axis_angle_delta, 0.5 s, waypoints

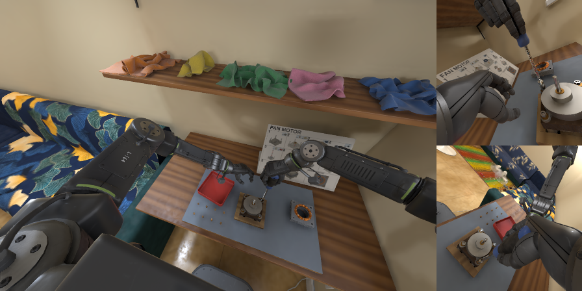R 477 -67 244, -2 -3 -100, -21 98 -3, 21, tips 14 19 104, 20 53 105, 5 53 106, -9 36 47, -18 35 43. L 519 20 141, -3 -42 -91, -52 78 -35, 26, tips 12 -20 104, 20 -59 106, 5 -58 105, -8 -34 55, -18 -33 50. Base. Camera 130 26 753, 66 23 -71, 33 -94 0

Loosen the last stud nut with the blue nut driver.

right position: -0.2 0.2 0.5; rotation: 0.04 0.03 1.00 30.7; gripper: 0.6; thumb: -0.1 1.2 -0.3; index: -0.1 -0.5 -0.1; middle: 0.0 -0.7 -0.3; ring: 0.0 -0.1 0.0; little: 0.0 0.0 0.0
left position: 0.1 0.1 0.0; rotation: -0.87 0.46 -0.17 0.1; gripper: 2.6; thumb: 0.0 0.0 0.0; index: 0.0 0.0 -0.1; middle: 0.0 0.0 0.0; ring: 0.0 0.0 0.0; little: 0.0 0.0 -0.1
base: 0.0 0.0 0.0
